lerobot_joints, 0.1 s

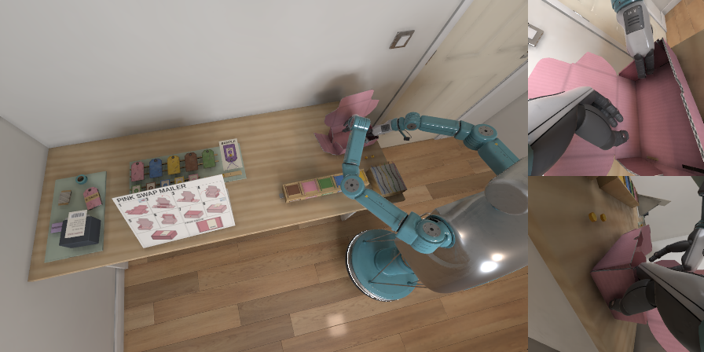R joints 96 12 -96 63 91 -32 -50, 682 22 23, 52 0 -85, 3 100 2, 3, tips 11 45 123, 21 63 125, 4 64 124. L joints 84 28 -56 71 62 -65 -24, 709 181 95, 26 19 -95, -61 79 -1, 17, tips 15 -30 124, 21 -62 125, 4 -62 125. Torso joints 208. Base. Camera 136 857 1151, 38 -15 -91, -32 -95 2
{"right_j1.pos": 95.5, "right_j2.pos": 12.5, "right_j3.pos": -96.2, "right_j4.pos": 63.1, "right_j5.pos": 91.2, "right_j6.pos": -32.3, "right_j7.pos": -49.8, "right_grip.pos": 3, "right_thumb_x.pos": 11.2, "right_thumb_y.pos": 45.4, "right_thumb_z.pos": 123.4, "right_index_x.pos": 20.8, "right_index_y.pos": 62.9, "right_index_z.pos": 124.6, "right_middle_x.pos": 3.9, "right_middle_y.pos": 64.3, "right_middle_z.pos": 123.7, "left_j1.pos": 84.4, "left_j2.pos": 28.5, "left_j3.pos": -56.4, "left_j4.pos": 70.6, "left_j5.pos": 62.3, "left_j6.pos": -65.4, "left_j7.pos": -24.3, "left_grip.pos": 18, "left_thumb_x.pos": 14.9, "left_thumb_y.pos": -30.0, "left_thumb_z.pos": 123.9, "left_index_x.pos": 20.7, "left_index_y.pos": -62.2, "left_index_z.pos": 125.2, "left_middle_x.pos": 3.9, "left_middle_y.pos": -62.4, "left_middle_z.pos": 125.2, "t1.pos": 208.1, "forward.pos": 0.0, "left.pos": 0.0, "turn_left.pos": 0.0}

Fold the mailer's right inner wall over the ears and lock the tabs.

{"right_j1.pos": 95.2, "right_j2.pos": 12.2, "right_j3.pos": -96.0, "right_j4.pos": 62.5, "right_j5.pos": 91.7, "right_j6.pos": -32.5, "right_j7.pos": -50.6, "right_grip.pos": 0, "right_thumb_x.pos": 17.6, "right_thumb_y.pos": 75.4, "right_thumb_z.pos": 107.7, "right_index_x.pos": 20.1, "right_index_y.pos": 44.0, "right_index_z.pos": 116.7, "right_middle_x.pos": 4.3, "right_middle_y.pos": 56.1, "right_middle_z.pos": 121.0, "left_j1.pos": 86.2, "left_j2.pos": 23.1, "left_j3.pos": -57.8, "left_j4.pos": 68.5, "left_j5.pos": 59.1, "left_j6.pos": -67.2, "left_j7.pos": -12.4, "left_grip.pos": 12, "left_thumb_x.pos": 14.9, "left_thumb_y.pos": -33.0, "left_thumb_z.pos": 123.9, "left_index_x.pos": 20.7, "left_index_y.pos": -58.2, "left_index_z.pos": 125.2, "left_middle_x.pos": 3.9, "left_middle_y.pos": -57.4, "left_middle_z.pos": 125.2, "t1.pos": 209.4, "forward.pos": -0.1, "left.pos": 0.0, "turn_left.pos": 0.0}
